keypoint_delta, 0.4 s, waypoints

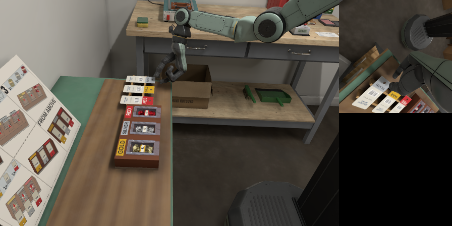R -10 556 978, -73 59 -35, 66 74 -12, 5, tips 20 38 149, 21 74 150, 8 52 90, -13 48 80. Base. Camera 613, 3 61 79, 100 -5 0

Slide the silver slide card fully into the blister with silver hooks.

R497508505497496503497496501t500500500i500500500m500500500r500500500 B500500500
